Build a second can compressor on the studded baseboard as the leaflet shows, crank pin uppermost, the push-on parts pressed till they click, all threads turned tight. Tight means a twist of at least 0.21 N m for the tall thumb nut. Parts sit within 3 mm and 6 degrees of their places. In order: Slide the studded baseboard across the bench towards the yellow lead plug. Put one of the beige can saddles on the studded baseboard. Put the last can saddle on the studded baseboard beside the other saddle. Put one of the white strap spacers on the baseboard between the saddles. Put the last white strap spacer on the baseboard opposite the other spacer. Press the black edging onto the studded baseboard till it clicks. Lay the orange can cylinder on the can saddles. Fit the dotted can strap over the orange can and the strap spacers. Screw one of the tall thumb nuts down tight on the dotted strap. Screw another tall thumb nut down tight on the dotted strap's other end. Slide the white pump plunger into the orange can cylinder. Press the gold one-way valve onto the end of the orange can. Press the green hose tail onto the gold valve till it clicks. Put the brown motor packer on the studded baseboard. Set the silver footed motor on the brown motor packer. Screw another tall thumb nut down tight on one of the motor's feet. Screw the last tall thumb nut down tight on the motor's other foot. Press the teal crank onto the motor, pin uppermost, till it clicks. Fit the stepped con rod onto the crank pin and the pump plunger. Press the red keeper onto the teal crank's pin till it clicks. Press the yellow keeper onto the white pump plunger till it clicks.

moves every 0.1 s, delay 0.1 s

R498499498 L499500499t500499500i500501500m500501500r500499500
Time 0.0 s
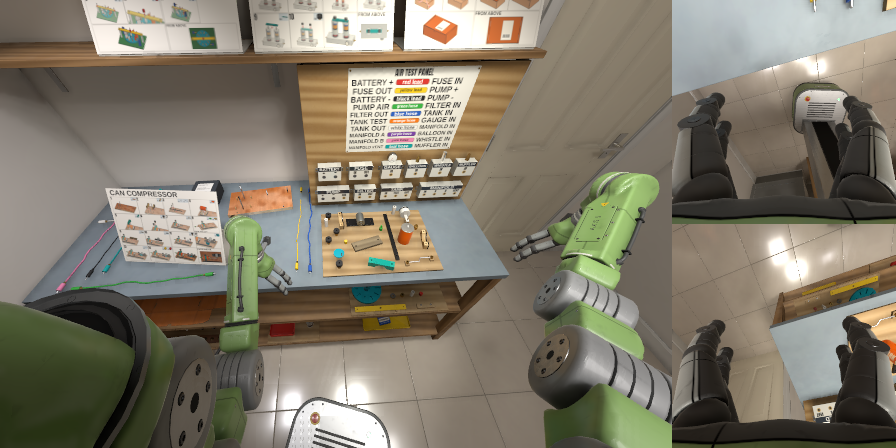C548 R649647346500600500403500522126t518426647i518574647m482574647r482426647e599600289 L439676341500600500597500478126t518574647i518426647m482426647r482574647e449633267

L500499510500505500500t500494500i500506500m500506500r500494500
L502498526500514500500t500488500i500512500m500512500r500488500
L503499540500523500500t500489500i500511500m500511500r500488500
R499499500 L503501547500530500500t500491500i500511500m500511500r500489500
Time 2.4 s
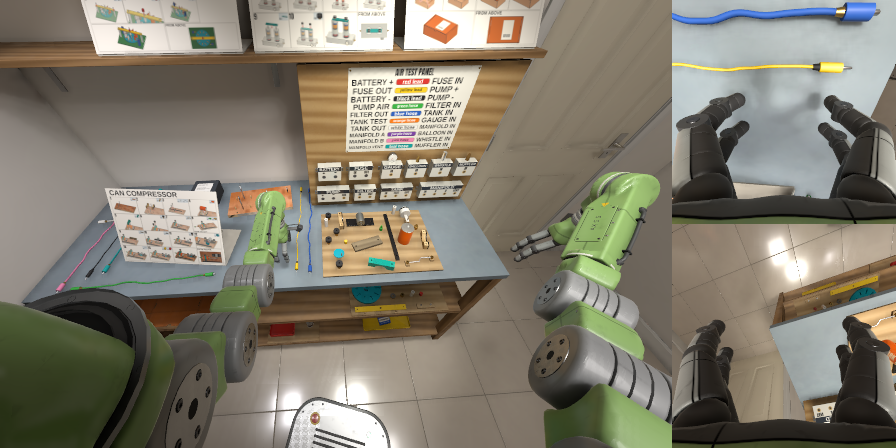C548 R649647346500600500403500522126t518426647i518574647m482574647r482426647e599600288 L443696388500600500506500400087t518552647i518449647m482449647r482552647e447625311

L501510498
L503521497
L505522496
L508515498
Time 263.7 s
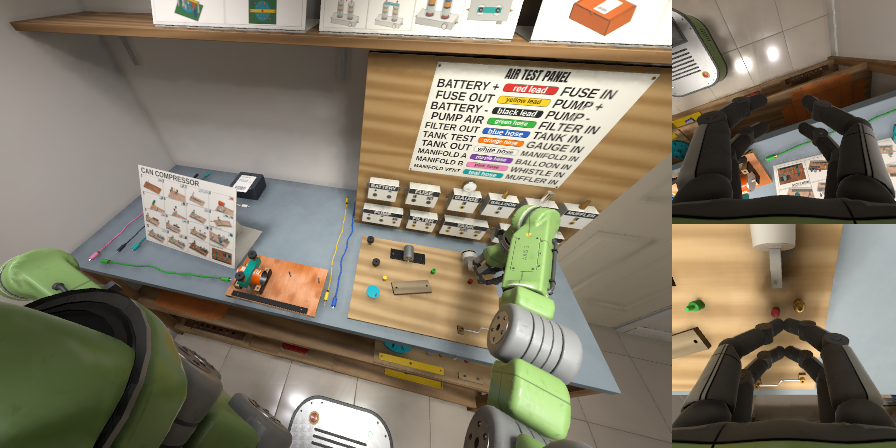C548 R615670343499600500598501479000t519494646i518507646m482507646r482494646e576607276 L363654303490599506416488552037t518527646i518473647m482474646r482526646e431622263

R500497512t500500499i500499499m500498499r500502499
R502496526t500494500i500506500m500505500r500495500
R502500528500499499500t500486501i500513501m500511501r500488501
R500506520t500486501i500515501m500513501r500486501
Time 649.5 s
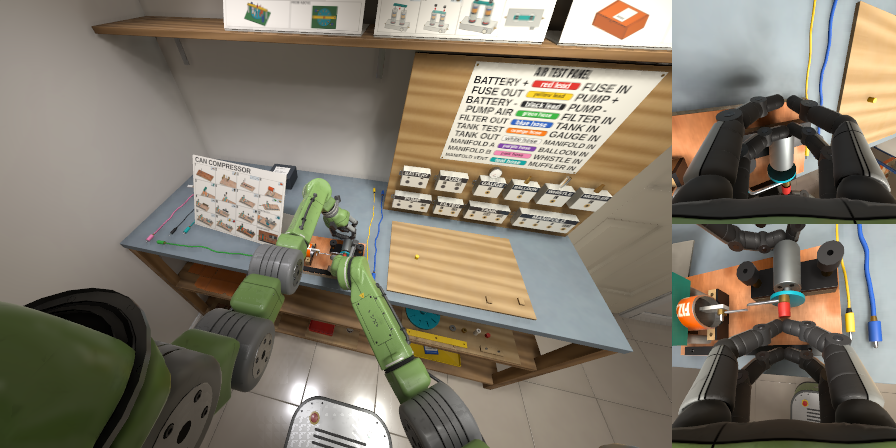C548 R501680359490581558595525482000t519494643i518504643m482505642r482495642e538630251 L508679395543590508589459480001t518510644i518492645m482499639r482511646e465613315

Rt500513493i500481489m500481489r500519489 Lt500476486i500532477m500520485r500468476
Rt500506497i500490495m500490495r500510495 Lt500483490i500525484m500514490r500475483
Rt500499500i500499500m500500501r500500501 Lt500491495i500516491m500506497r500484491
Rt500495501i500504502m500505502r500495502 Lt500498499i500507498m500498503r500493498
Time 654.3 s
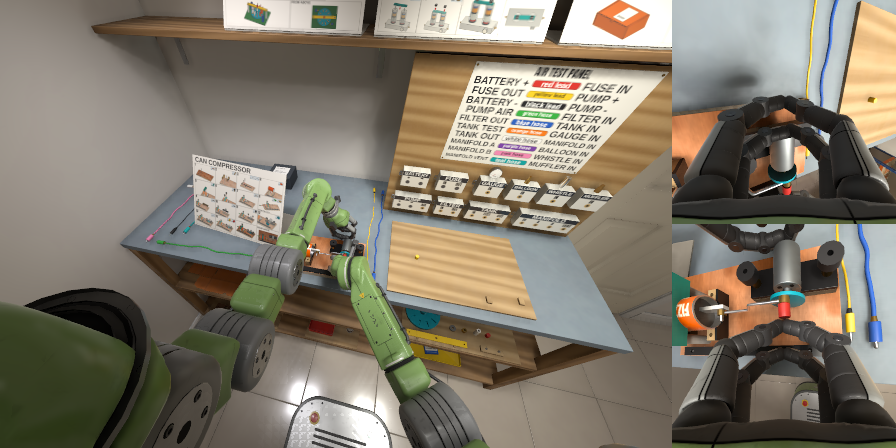C548 R501680359490581558595525482000t519494643i518504643m482505642r482495642e538630251 L508679395543590507589459480000t518505643i518495643m482500638r482509643e465613315

Rt500495501i500505502m500505502r500496502 Lt500497498i500507497m500498502r500492497
Rt500495502i500506503m500505502r500495502 L498500498t500499499i500505498m500497503r500494498
Rt500493502i500509503m500508502r500492502 L499498501t500505501i500496501m500490505r500501501
Rt500492502i500510502m500510502r500490502 Lt500512502i500487503m500481507r500510503
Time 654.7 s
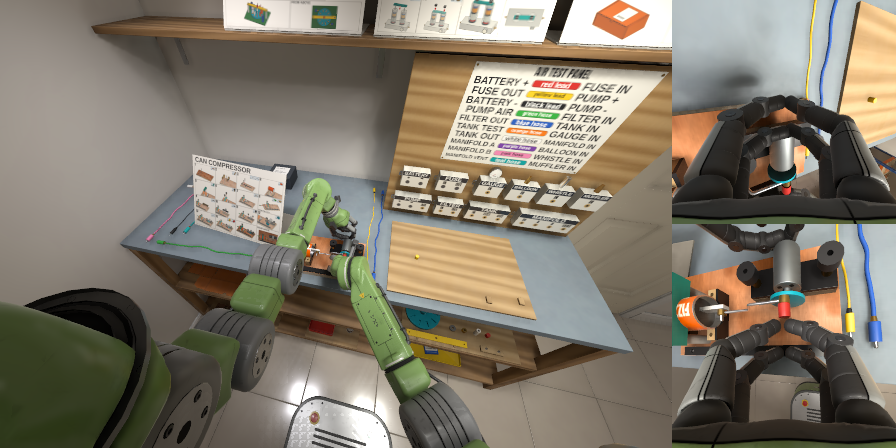C548 R501680359490581558595525482004t519489644i518509645m482510644r482491644e538630251 L508679395543590507589459480000t518507643i518495644m482499638r482510644e465613315

Rr500491502 L498501500t500513502i500484503m500479506r500512503
Rt500497501i500504501m500504501r500495501 L499504498t500508502i500489503m500485505r500509503
Rt500500501m500501501r500499501 Lt500502501i500496501m500495503r500503501
Rt500501500i500499500m500499500r500501500 Lt500499501m500501501r500499500
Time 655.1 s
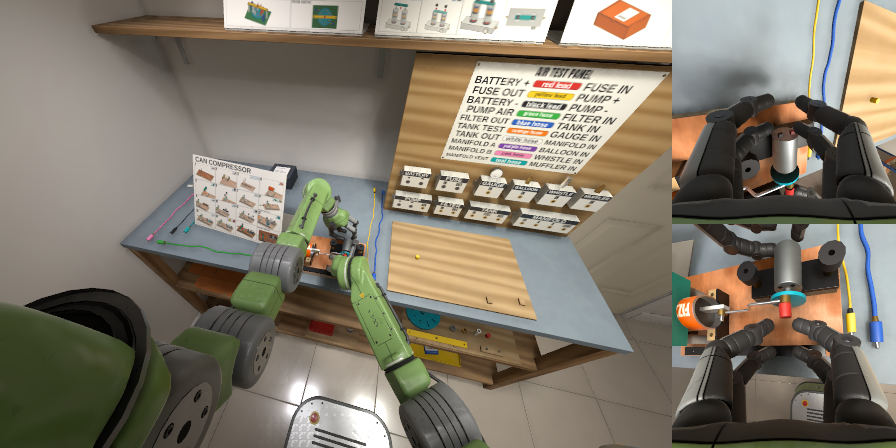C548 R502680359491581558595525481020t519482646i518518647m482518646r482482646e538630251 L508680395543590507589459479023t518520646i518481647m482479646r482520647e465612316

Rt500502500m500498500r500502500 Lt500498501i500502500m500504500r500497500
Lt500498501m500504500
Ri500499500r500502500 Lt500498500i500503500r500497500
Rt500501500i500499500m500499500 Lt500498500m500502500r500498499
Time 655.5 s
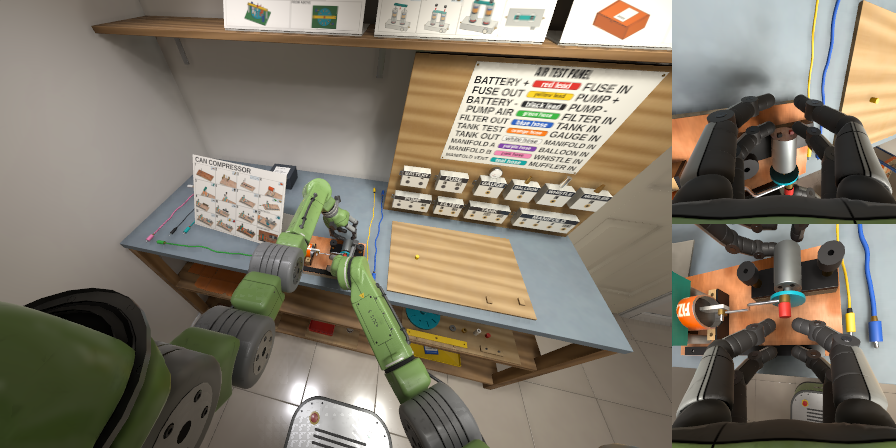C548 R501680359490581558595525482017t519484646i518517647m482516646r482483646e538630251 L508680395543590507589459479019t518518647i518482647m482482646r482518648e465612316

Ri500499500 Lm500502500r500498499
Rt500504500i500495500m500496500r500504500 L500497499t500496500i500505499m500504500r500494499
Ri500495500m500496500r500505500 L501494499501499500500t500496500i500506500
Rt500504500i500495500m500496500 L502493499t500496500m500504500r500495500
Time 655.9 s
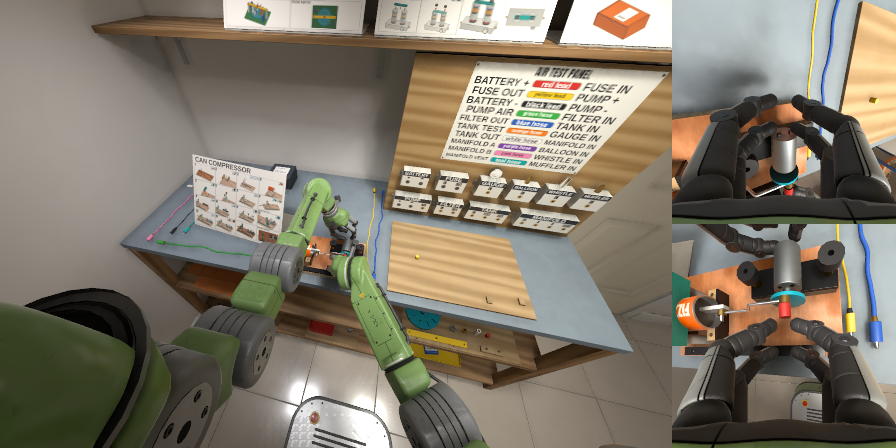C548 R502680359490581558595525482012t519487646i518514647m482514646r482486647e538630251 L508679395543590507589459479012t518514647i518486647m482485647r482515647e465612316

Rt500504500i500494500m500496500r500505500 L502495497t500496500i500505500m500504500r500495500
Rt500504500i500495500m500496500r500505500 L501495497t500495500i500506499m500505500r500495500
Rt500504500i500494500m500496500r500505500 Lt500495500i500506500m500505500r500494500
Rt500504500m500495500r500505500 L500499497t500495500m500506500r500495500
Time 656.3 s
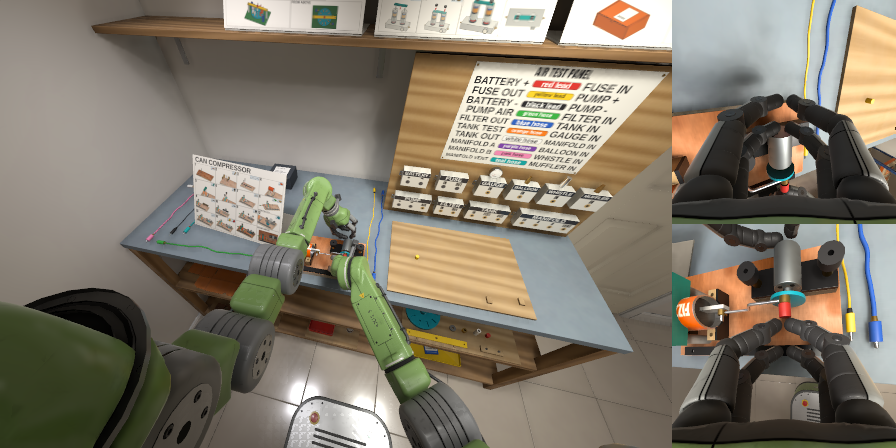C548 R502680359490581558595525482000t519492646i518508647m482510646r482492647e538630251 L509677395543590508589459480000t518509647i518493647m482489647r482509647e465612315

Rt500504500m500495500 Lt500496500i500503500m500506500r500496500
R501499498501500499500t500503499i500493497m500495498r500505498 Lt500495498i500507497m500507497r500494497
Rt500504498i500492496m500494497r500507497 Lt500495498i500508497m500507497r500493497
R500499499500500500500t500504498
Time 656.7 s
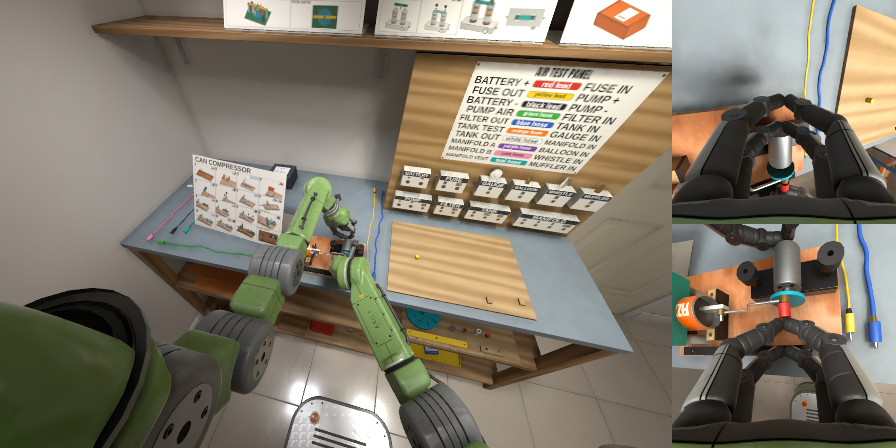C548 R502680359491580559595524482000t519493647i518506647m482507647r482494647e538630251 L509677395543590508589459480000t518506647i518494647m482493647r482505647e465613314

Ri500493497 Lt500495498
Li500507497
hold
R501500498i500494497m500495498 Lt500496498
R502500498 L500499497i500506497
